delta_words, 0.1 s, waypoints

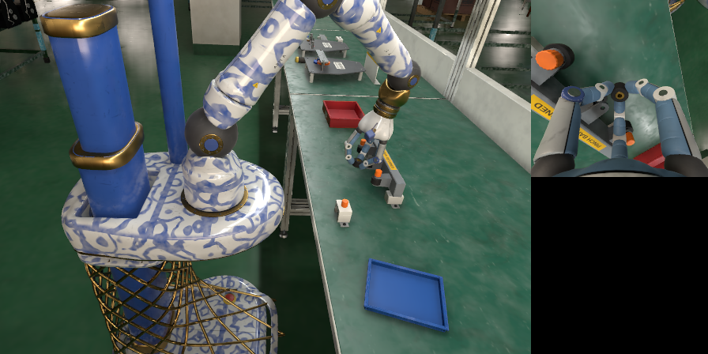R 277 510 816, -24 97 1, -50 -13 85, 19, tips 0 -17 145, 16 9 145, -15 9 146. Base. Camera 1362, 2 57 82, 100 -4 0

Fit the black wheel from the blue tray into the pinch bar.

R right 10 near 2 cw 1 close 14t500514493i482490489m518490489 B500501500
